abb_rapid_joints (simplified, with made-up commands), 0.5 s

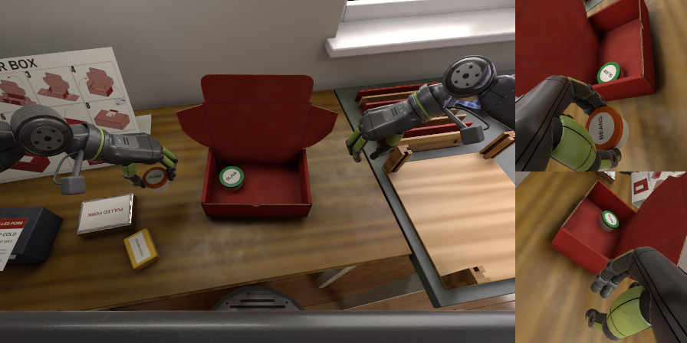R joints 65 63 -70 97 111 -70 -62, 435 -251 944, -1 0 -100, 4 100 0, 21, tips 15 28 124, 24 64 125, 7 65 125, -10 40 66, -21 39 60. L joints 71 75 -87 121 92 -45 -24, 383 226 928, 1 0 -100, -44 90 0, 43, tips 15 -15 124, 24 -74 125, 6 -72 125, -10 -43 56, -22 -42 51. Torso joints 452. Base. Head 0 57. Camera 92 0 1408, 54 0 -84, 0 -100 0
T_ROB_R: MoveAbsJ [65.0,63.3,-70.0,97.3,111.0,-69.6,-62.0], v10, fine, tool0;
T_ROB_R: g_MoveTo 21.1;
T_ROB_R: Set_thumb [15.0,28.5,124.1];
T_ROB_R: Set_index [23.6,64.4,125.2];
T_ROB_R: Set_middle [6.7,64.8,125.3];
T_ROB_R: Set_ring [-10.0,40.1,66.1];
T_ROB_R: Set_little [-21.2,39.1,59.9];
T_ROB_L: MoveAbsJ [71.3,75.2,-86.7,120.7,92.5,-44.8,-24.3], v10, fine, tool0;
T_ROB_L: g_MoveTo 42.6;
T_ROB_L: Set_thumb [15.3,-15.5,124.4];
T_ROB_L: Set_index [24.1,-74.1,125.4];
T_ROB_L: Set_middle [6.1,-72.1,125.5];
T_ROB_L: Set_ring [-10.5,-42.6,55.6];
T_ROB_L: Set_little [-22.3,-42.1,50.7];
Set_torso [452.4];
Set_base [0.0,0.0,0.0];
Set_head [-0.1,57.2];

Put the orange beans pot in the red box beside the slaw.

T_ROB_R: MoveAbsJ [65.0,63.4,-69.9,97.3,111.0,-69.6,-62.0], v10, fine, tool0;
T_ROB_R: g_MoveTo 21.0;
T_ROB_R: Set_thumb [14.9,28.8,124.0];
T_ROB_R: Set_index [23.9,63.8,125.0];
T_ROB_R: Set_middle [6.7,64.6,125.8];
T_ROB_R: Set_ring [-10.1,40.0,65.9];
T_ROB_R: Set_little [-20.9,39.1,59.9];
T_ROB_L: MoveAbsJ [71.9,56.8,-87.6,126.5,64.8,-49.5,15.7], v300, fine, tool0;
T_ROB_L: g_MoveTo 28.1;
T_ROB_L: Set_thumb [16.0,-24.6,123.6];
T_ROB_L: Set_index [22.9,-69.4,124.8];
T_ROB_L: Set_middle [6.0,-66.7,124.2];
T_ROB_L: Set_ring [-10.7,-42.8,55.4];
T_ROB_L: Set_little [-21.9,-42.1,50.6];
Set_base [0.0,0.1,0.0];
